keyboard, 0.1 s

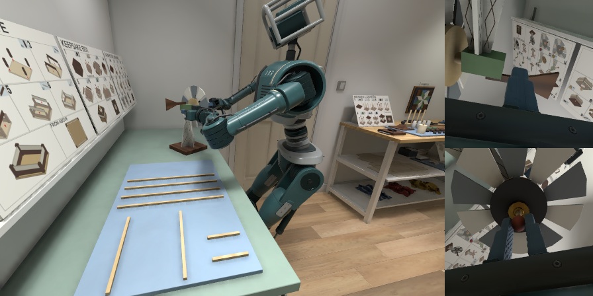R -109 185 1233, -68 -4 -74, 66 -48 -58, 18. L -194 193 1067, -74 -1 67, -67 -3 -74, 0. Base. Camera 1209, 1 34 94, 100 -4 0

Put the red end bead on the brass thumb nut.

R> a1 s1 x18 L> a3 w2
